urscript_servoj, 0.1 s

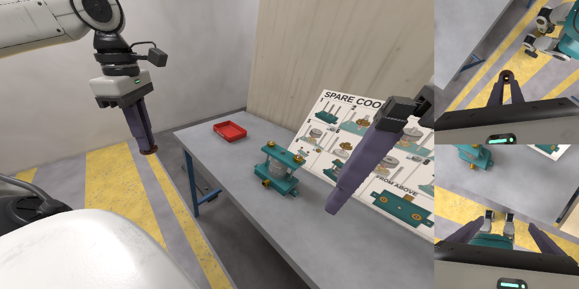R joints 125 24 -80 103 -52 104 -93, 318 -61 243, 0 0 -100, 0 -100 0, 128. L joints 29 117 -1 120 127 -102 -27, 266 399 194, 0 0 -100, -81 -58 0, 17. Torso joints 281. Base. Camera 138 56 407, 64 52 -57, 63 -78 0
servoj([2.1837, 0.4132, -1.3951, 1.7938, -0.9105, 1.8177, -1.6243]) # right
rq_move(0) # right
servoj([0.5055, 2.0444, -0.0152, 2.0977, 2.2109, -1.7769, -0.4784]) # left
rq_move(222) # left
set_torso([0.281])
set_base([0.000, 0.000, 0.0000])

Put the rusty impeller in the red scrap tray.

servoj([2.1863, 0.4141, -1.3930, 1.7979, -0.9071, 1.8173, -1.6201]) # right
servoj([0.5173, 2.0445, -0.0203, 2.1011, 2.2127, -1.7804, -0.4774]) # left
rq_move(238) # left
set_base([0.050, 0.000, 0.0000])
